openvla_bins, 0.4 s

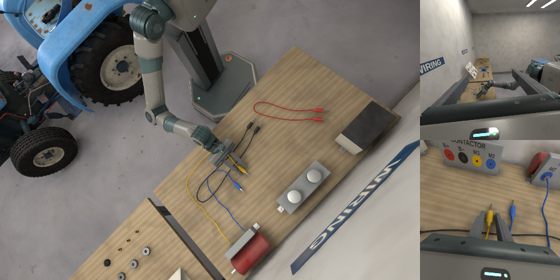R 145 134 1162, 69 59 42, -64 77 -3, 30. L 275 -496 697, -70 71 8, -67 -70 24, 128. Base. Camera 1181, -24 -23 -94

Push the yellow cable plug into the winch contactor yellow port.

128 127 123 128 128 128 0 128 128 128 128 128 128 255 128 128 128
